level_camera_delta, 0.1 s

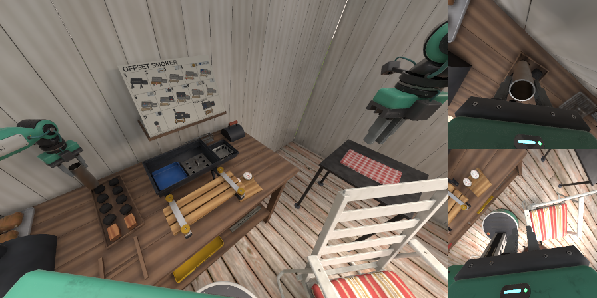R 388 231 305, 1 100 0, 100 -1 7, 18. L -642 499 435, 0 100 0, 42 0 91, 47. Base. Head 6 41. Camera 675, 0 66 75, 100 0 0

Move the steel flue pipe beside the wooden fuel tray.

R500500500 L457499469500488500490 E500500
